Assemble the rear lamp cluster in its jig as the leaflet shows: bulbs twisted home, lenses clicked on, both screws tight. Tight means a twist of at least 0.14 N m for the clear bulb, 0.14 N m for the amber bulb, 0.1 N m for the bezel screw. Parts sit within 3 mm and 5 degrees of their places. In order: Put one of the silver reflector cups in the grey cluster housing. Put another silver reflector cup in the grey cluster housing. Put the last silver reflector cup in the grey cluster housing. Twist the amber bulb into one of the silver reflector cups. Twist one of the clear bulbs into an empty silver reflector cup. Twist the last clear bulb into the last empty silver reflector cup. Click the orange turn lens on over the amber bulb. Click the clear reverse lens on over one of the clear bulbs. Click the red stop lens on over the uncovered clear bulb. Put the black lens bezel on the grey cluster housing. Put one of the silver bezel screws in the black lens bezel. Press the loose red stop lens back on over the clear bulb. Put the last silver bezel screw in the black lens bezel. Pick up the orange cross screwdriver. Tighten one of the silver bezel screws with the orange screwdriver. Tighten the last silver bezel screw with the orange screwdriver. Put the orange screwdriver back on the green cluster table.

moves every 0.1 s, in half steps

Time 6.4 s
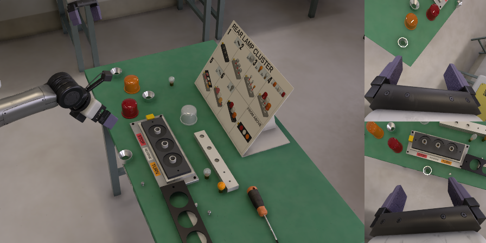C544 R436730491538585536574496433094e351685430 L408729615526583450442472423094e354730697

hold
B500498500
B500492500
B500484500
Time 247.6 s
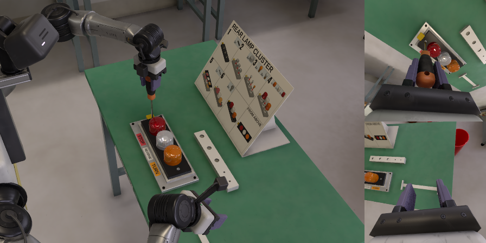C544 R515732408557569544561500420048e464723313 L470740538500600500586500448031e395700570

L503500501500388500500
L501500502500392500500
L500500500500410500500e501488497
L500498500500430500500
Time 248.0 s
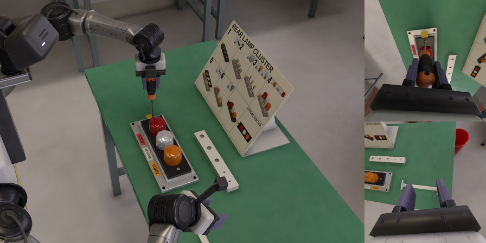C544 R515732408557569544561500420048e464723313 L470740538500600500599500517031e395699570

L500498500500454500500
L500500500500474500500
L500500500500488500500
L500500500500494500500
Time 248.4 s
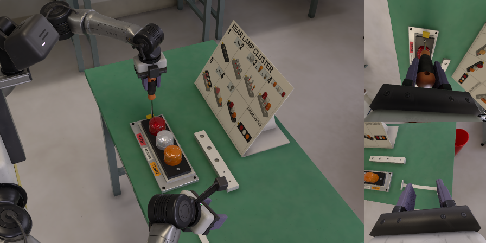C544 R515732408557569544561500420048e464723313 L470740538500600500594500534031e395699569

hold
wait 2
L502500499
L501504497
L501508497500502500500
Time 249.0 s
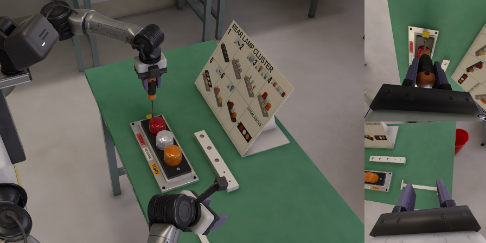C544 R515732408557569544561500420048e464723313 L470741538500600500594500535031e395699569

L500508500500514500500
L500506500500530500500
L500506500500542500500
L500506500500552500500
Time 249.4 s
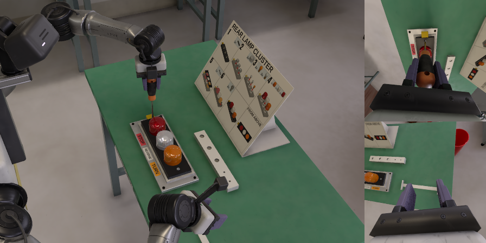C544 R515732408557569544561500420048e464723313 L470741538500600500599500512031e395699569

L500504500500566500500
L500504500500578500500
L497504499500594500500
L498504501500608500500
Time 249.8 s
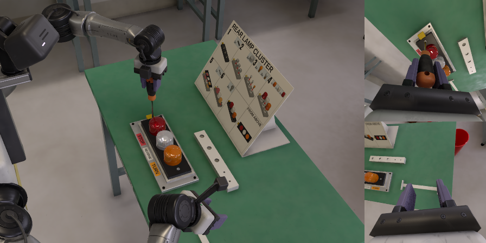C544 R515732408557569544561500420048e464723313 L470741538500600500588500453031e396701570

L498504501500616500500e498500501
L498504501500616500500
L498504501500616500500
L498504501500616500500
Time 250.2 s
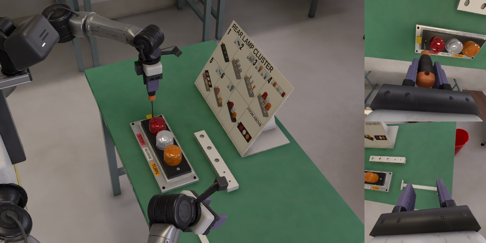C544 R515732408557569544561500420048e464723313 L470741538500600500524500403031e395701570

L498504501500616500500
L498504501500614500500
L498504501500596500500
L500504500500574500500
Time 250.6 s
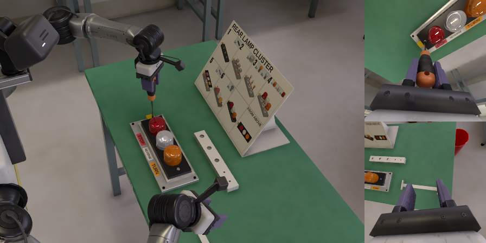C544 R515732408557569544561500420048e464723313 L470741538500600500454500411031e395703570

L500504500500550500500e500496500
L500504500500532500500
L500504500500518500500
L500504500500510500500
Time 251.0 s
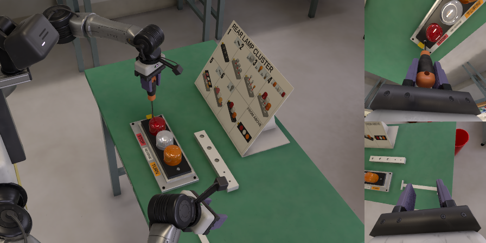C544 R515732408557569544561500420048e464723313 L470741538499600500439499421031e395703570

hold
hold
L499504498502500499500
L499504498502496499500
L498504501500494500500
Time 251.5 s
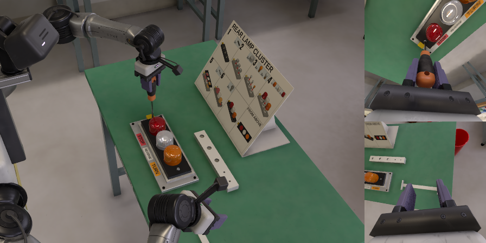C544 R515732408557569544561500420048e464723313 L470741538500600500439500421031e396702570

hold
hold
hold
L500496500
L500482500
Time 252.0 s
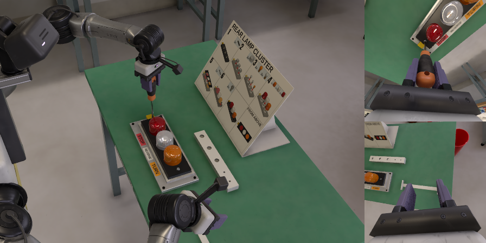C544 R515732408557569544561500420048e464723313 L470741538500600500440500420031e395703570

L500446500
L502412495499500498500
L509406469489508489500
R499500503500498500500 L519422437478514481500
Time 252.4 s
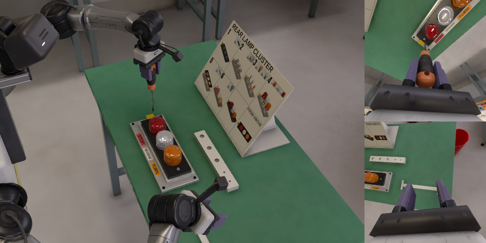C544 R516732408557569544561500420048e464723313 L471726535503600497439499421031e396697569

R491494521503488497500 L526452411467520474500
R482488543506476493500 L530476394461526470500
R472480571512460491500 L532492387457528467500
R464474591515448488503 L533494385455528466500e518544495
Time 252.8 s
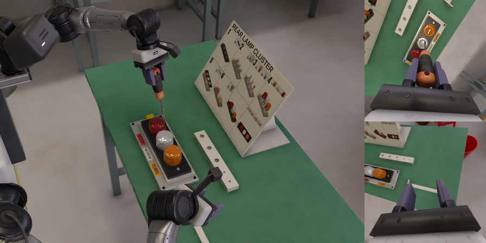C544 R512730416551565556573501432048e466724316 L477719514520593469425494434031e400700567

R460472597517442487500 L533496386454528464500e521546492
R459472595517440487504 L532496387457528465500e528554485
R459472593517440487500 L530502388457526465500
R458472591517440487506 L527510393458524469500
